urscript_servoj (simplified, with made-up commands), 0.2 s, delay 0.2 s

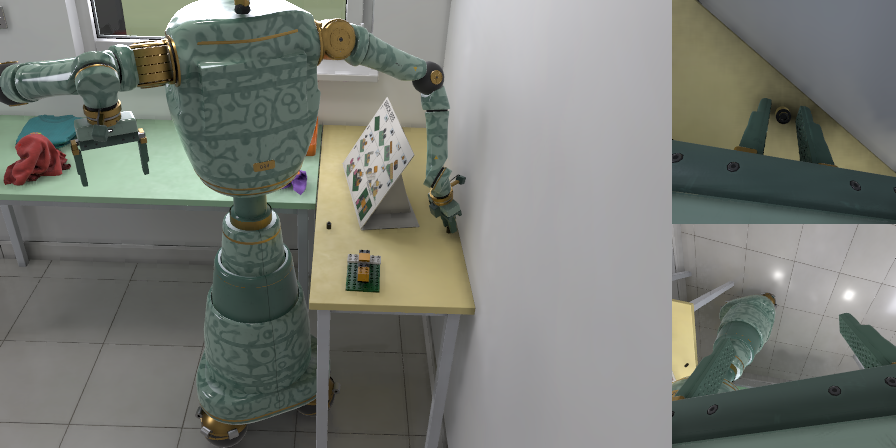R joints 112 77 -90 114 151 -133 87, 361 -391 527, 1 0 -100, 0 -100 0, 110. L joints 21 69 -85 76 50 -42 148, 191 590 25, -2 35 -94, 100 3 -1, 28. Torso joints 477. Base. Camera 1621 -495 1233, -74 36 -57, 42 91 2
right: servoj([1.9588, 1.3474, -1.5753, 1.9836, 2.6411, -2.3266, 1.5227])
right: rq_move(0)
left: servoj([0.3630, 1.2016, -1.4870, 1.3186, 0.8777, -0.7308, 2.5908])
left: rq_move(191)
set_torso([0.477])
set_base([0.000, 0.000, 0.0000])

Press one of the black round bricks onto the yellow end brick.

right: servoj([1.9589, 1.3465, -1.5754, 1.9833, 2.6413, -2.3268, 1.5235])
left: servoj([0.3614, 1.1971, -1.4858, 1.3170, 0.8685, -0.7306, 2.5858])
left: rq_move(255)
set_base([0.000, 0.000, 0.0003])
